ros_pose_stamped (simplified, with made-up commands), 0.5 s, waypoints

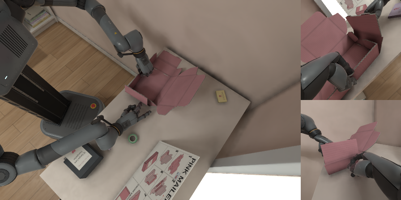R 557 8 33, -21 71 -68, 87 45 19, 0, tips 35 77 94, 29 108 121, 6 58 124, -22 142 100. L 568 221 37, -13 6 -99, -83 54 14, 0, tips 17 -29 123, 23 -44 123, 6 -41 122, -13 -48 121. Base. Camera 724 -257 878, -8 37 -92, 97 25 1
right_pose: {position: {x: 0.5573, y: 0.0082, z: 0.0326}, orientation: {x: -0.446, y: -0.799, z: -0.280, w: 0.290}}
right_gripper: {position: 0.0000}
right_thumb: {thumb_x: 0.0354, thumb_y: 0.0773, thumb_z: 0.0944}
right_index: {index_x: 0.0293, index_y: 0.1082, index_z: 0.1213}
right_middle: {middle_x: 0.0056, middle_y: 0.0578, middle_z: 0.1244}
right_ring: {ring_x: -0.0216, ring_y: 0.1420, ring_z: 0.0996}
left_pose: {position: {x: 0.5679, y: 0.2206, z: 0.0373}, orientation: {x: 0.478, y: -0.875, z: -0.059, w: 0.042}}
left_gripper: {position: 0.0000}
left_thumb: {thumb_x: 0.0169, thumb_y: -0.0291, thumb_z: 0.1230}
left_index: {index_x: 0.0232, index_y: -0.0441, index_z: 0.1227}
left_middle: {middle_x: 0.0056, middle_y: -0.0414, middle_z: 0.1220}
left_ring: {ring_x: -0.0126, ring_y: -0.0478, ring_z: 0.1213}
base: {forward: 0.0000, left: 0.0000, turn_left: 0.000}

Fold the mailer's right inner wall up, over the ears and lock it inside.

right_pose: {position: {x: 0.5824, y: 0.0027, z: 0.0270}, orientation: {x: -0.393, y: -0.848, z: -0.229, w: 0.271}}
right_thumb: {thumb_x: 0.0354, thumb_y: 0.0776, thumb_z: 0.0950}
right_index: {index_x: 0.0293, index_y: 0.1088, index_z: 0.1205}
right_middle: {middle_x: 0.0056, middle_y: 0.0575, middle_z: 0.1240}
right_ring: {ring_x: -0.0211, ring_y: 0.1413, ring_z: 0.1000}
left_pose: {position: {x: 0.5677, y: 0.2219, z: 0.0320}, orientation: {x: 0.513, y: -0.855, z: -0.059, w: 0.046}}
left_gripper: {position: 0.0006}
left_thumb: {thumb_x: 0.0187, thumb_y: -0.0568, thumb_z: 0.1122}
left_index: {index_x: 0.0223, index_y: -0.0284, index_z: 0.1148}
left_middle: {middle_x: 0.0056, middle_y: -0.0396, middle_z: 0.1207}
left_ring: {ring_x: -0.0128, ring_y: -0.0478, ring_z: 0.1213}
